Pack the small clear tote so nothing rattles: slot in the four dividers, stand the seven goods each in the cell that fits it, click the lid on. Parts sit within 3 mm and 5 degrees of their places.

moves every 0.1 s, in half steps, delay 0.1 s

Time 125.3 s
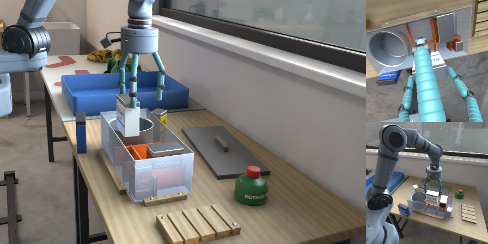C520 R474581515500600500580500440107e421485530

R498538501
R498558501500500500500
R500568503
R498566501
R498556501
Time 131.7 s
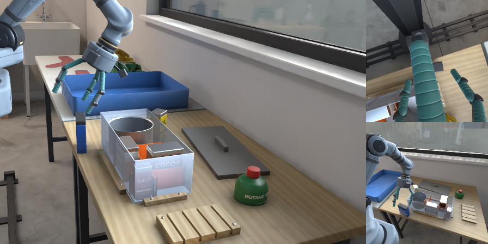C520 R418599553452587487435475571128e411493559

hold
R500500500500500500500
R500500500
hold
R500502500
R497514500
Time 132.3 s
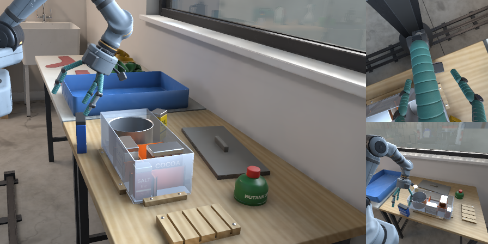C520 R418599554452587487436475573128e412494559

R493528498
R493534498500502500500
R495530497
R498518497
hold
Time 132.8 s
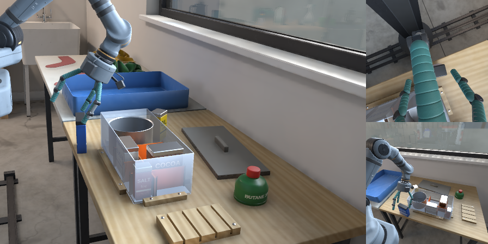C520 R416606553451586487437475573128e414497559

hold
hold
R500500500502500499470
hold
R500500500500500500500
hold
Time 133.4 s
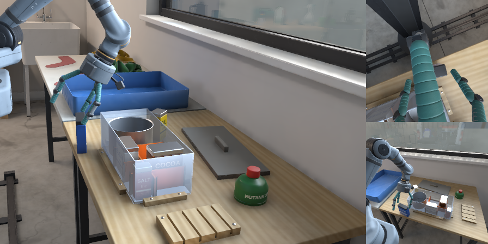C520 R416607553452587488436475573128e414497559

R500500500
hold
hold
hold
hold
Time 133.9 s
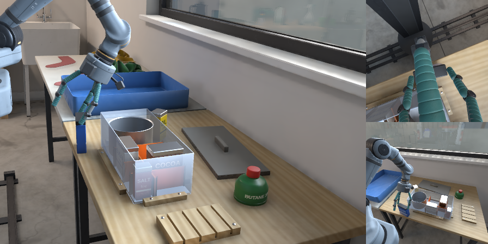C520 R416607553452587488436475573108e414497559

hold
hold
hold
R500486500
R500464500
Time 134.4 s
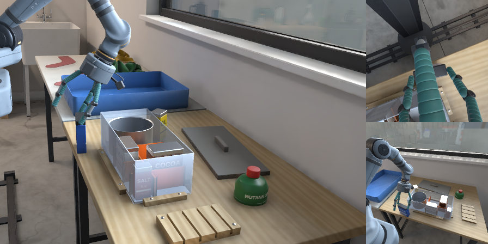C520 R416606553452587488436475573107e414496559

R505434496500498500500
R508406491502494499500
R519392482503488498500
R533388471505482496500
R549396456507474492500
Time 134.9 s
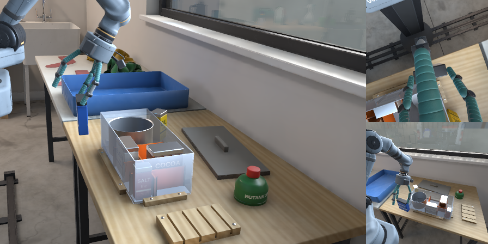C520 R419587551455588487432476569107e405487557

R565414441508464491500
R578438428508454488500
R591462418507448487500
R595480414504444486500
R599496412503442485500
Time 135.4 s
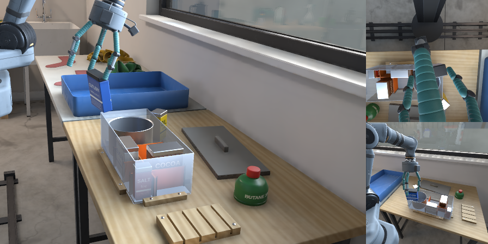C520 R437566535470593480410479538107e402481550

R599506412500440484500
R599508412496440485500
R598510415494440487500
R598512415493440488500e529514475
R600510413489442489500
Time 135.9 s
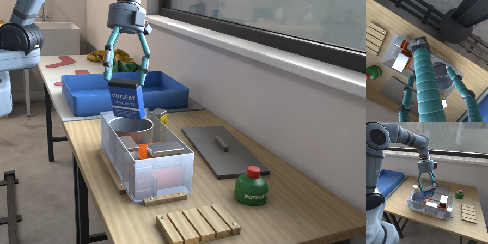C520 R466568508497595469403490478107e412483540

R598508415484442490500
R598508415481442489500
R595510417483446491500
R581508428482454494500
R562504446485464494500
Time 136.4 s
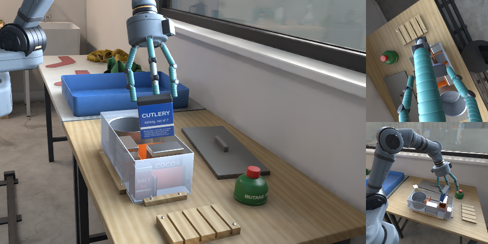C520 R489570487520590461423490437107e420487533

R539502469489476496500
R516500488
hold
hold
hold
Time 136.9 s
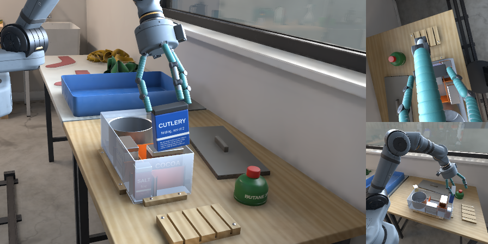C520 R498571479529586458435485425107e424489529

R501520502
R501542502
R501560502
R500568503500502500500
R500568503
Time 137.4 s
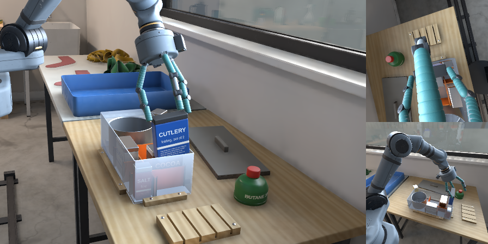C520 R498581479529586458435485425107e428493529

R500560503
R501554502
R501552502
R500548500
R500544500
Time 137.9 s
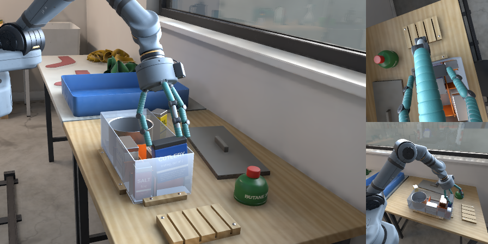C520 R499597480528586458434485426107e433501528

R500534500
R500526503
hold
R500502500
hold
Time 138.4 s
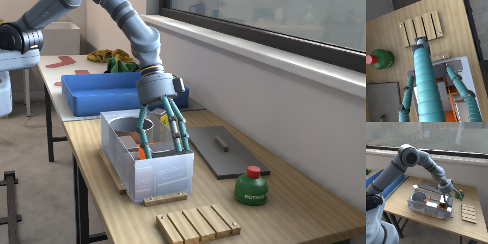C520 R499604480528586458434485426107e434504527

hold
hold
R500502497
hold
hold
hold
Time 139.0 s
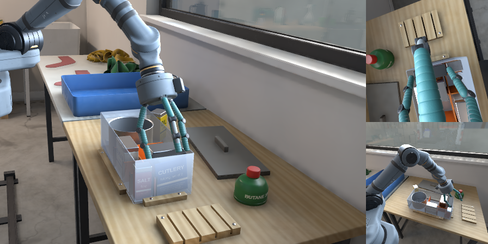C520 R499604480528586458435485426107e434504527

R499502498499500498510
R499502498499500498505
hold
hold
R500500500502500499500
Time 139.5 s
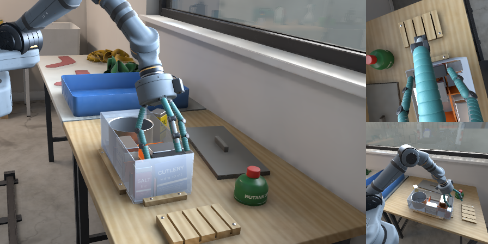C520 R499605479529586458435485426112e434504527

R500498500502500496500
R500496500502500493500
R498496501504500492500
R498496501505500493500
R499498498503500495500
